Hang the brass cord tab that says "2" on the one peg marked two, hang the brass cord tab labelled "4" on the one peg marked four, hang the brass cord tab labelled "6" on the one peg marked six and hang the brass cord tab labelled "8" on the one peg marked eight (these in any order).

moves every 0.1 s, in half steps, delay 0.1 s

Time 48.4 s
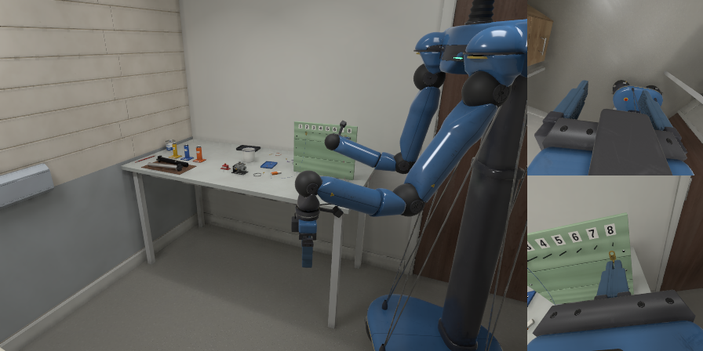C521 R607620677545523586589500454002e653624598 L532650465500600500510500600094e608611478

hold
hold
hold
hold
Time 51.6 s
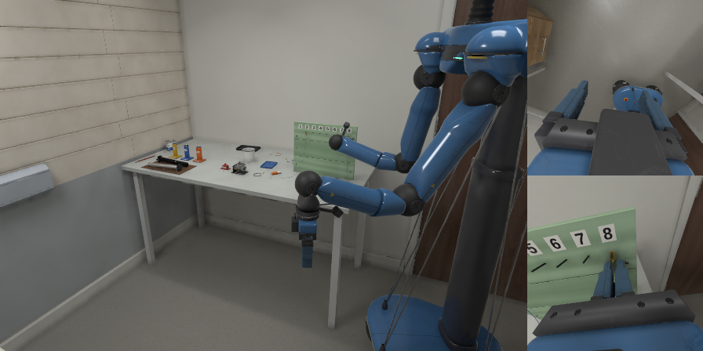C521 R615625692545523586589500454015e655624600 L532650465500600500510500600094e608611478

hold
hold
hold
hold
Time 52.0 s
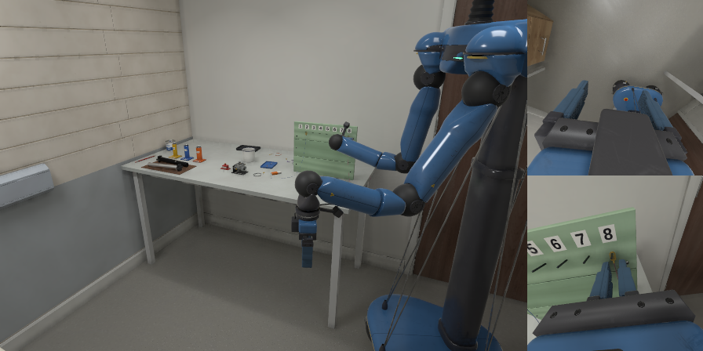C521 R615624692545523586589500454016e655624600 L532650465500600500510500600094e608611478

hold
hold
hold
hold
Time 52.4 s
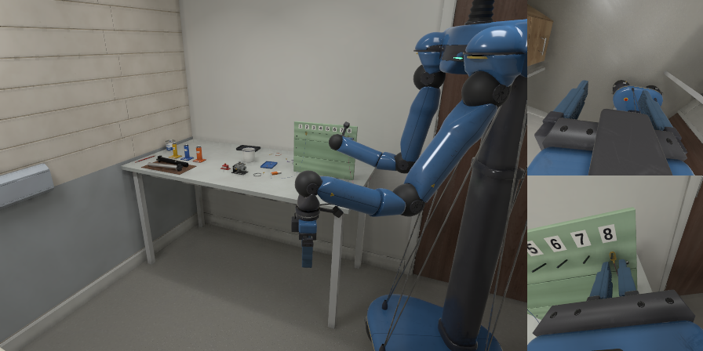C521 R615624692545523586589500454016e655624600 L532650465500600500510500600094e608611478

hold
hold
hold
hold
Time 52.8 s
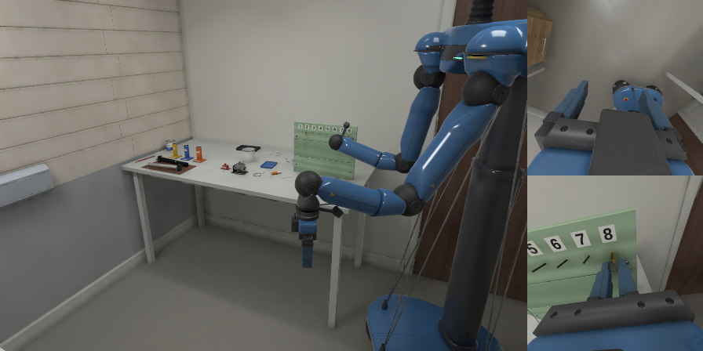C521 R615624692545523586589500454016e655624600 L532650465500600500510500600094e608611478

hold
hold
hold
hold
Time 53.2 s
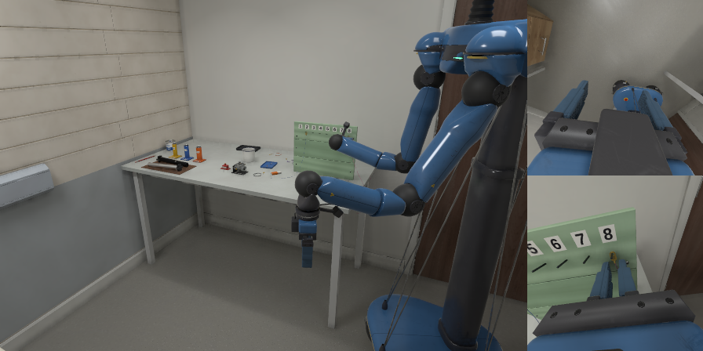C521 R615624692545523586589500454016e655624600 L532650465500600500510500600094e608611478

hold
hold
hold
hold
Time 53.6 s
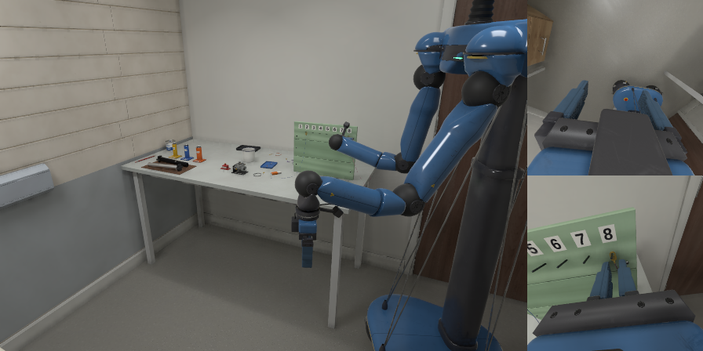C521 R615624692545523586589500454016e655624600 L532650465500600500510500600094e608611478

hold
hold
hold
hold
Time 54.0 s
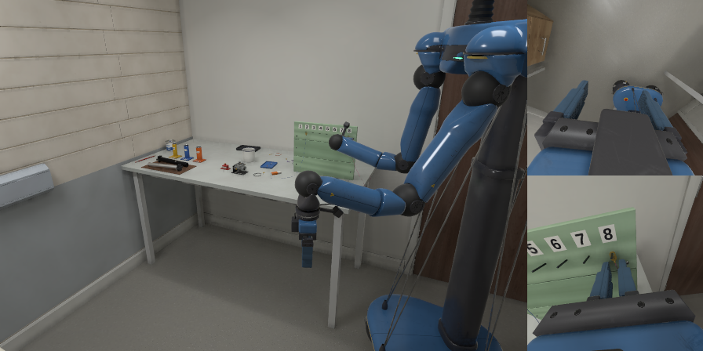C521 R615624692545523586589500454016e655624600 L532650465500600500510500600094e608611478

hold
hold
hold
hold
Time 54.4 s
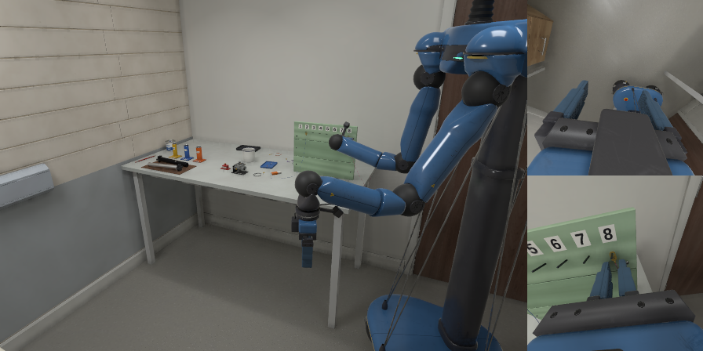C521 R615624692545523586589500454016e655624600 L532650465500600500510500600094e608611478

hold
hold
hold
hold
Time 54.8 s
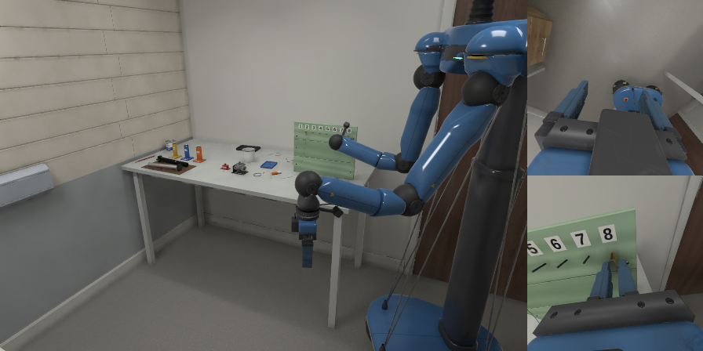C521 R615624692545523586589500454016e655624600 L532650465500600500510500600094e608611478

hold
hold
hold
hold
